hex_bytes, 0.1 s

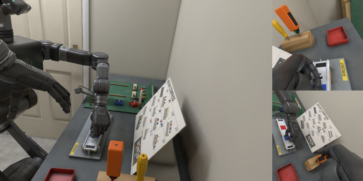R -214 266 393, 0 100 0, 84 0 54, 96, tips 15 -12 123, 21 106 124, 4 106 125, -13 107 122, -28 104 102. L -131 541 634, -19 98 -11, -36 3 93, 0, tips 18 -38 106, 19 -51 108, 7 -43 67, -10 -42 60, -21 -41 54. Base. Camera 593, 5 43 90, 99 -11 0

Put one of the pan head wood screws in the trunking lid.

8008008008008008000008008008008008008008008008008008008008008008008018007EE81B736839FFF800800800800800800800800800800800800800800800800800800
